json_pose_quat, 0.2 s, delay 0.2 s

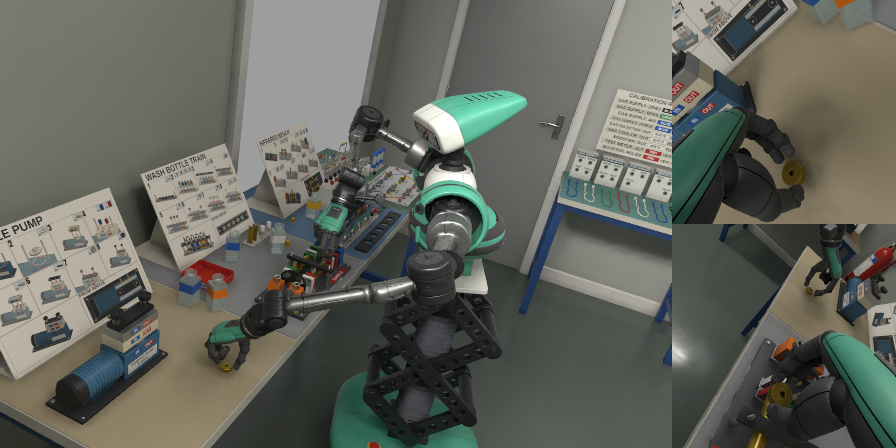R 343 134 140, 1 0 -100, 27 96 0, 18, tips 15 30 124, 24 62 125, 6 64 125, -10 43 56, -22 41 51. L 502 544 29, 1 0 -100, -96 27 -1, 31, tips 15 -24 125, 24 -69 126, 7 -69 126, -10 -40 66, -21 -39 59. Base. Camera 255 1543 882, 5 -91 -42, -98 -14 17
{"right": {"position": [0.343, 0.134, 0.140], "rotation": [0.003, 0.136, 0.991, 0.002], "gripper": 0.018, "thumb": [0.015, 0.030, 0.124], "index": [0.024, 0.062, 0.125], "middle": [0.006, 0.064, 0.125], "ring": [-0.010, 0.043, 0.056], "little": [-0.022, 0.041, 0.051]}, "left": {"position": [0.502, 0.544, 0.029], "rotation": [0.003, -0.605, 0.796, -0.002], "gripper": 0.031, "thumb": [0.015, -0.024, 0.125], "index": [0.024, -0.069, 0.126], "middle": [0.007, -0.069, 0.126], "ring": [-0.010, -0.040, 0.066], "little": [-0.021, -0.039, 0.059]}, "base": [0.000, 0.000, 0.000]}

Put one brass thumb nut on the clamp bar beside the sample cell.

{"right": {"gripper": 0.002, "thumb": [0.016, 0.046, 0.119], "index": [0.022, 0.054, 0.122], "middle": [0.006, 0.055, 0.122], "ring": [-0.010, 0.044, 0.056], "little": [-0.021, 0.041, 0.052]}, "left": {"position": [0.502, 0.545, 0.018], "rotation": [0.004, -0.606, 0.796, -0.002], "little": [-0.021, -0.040, 0.059]}}
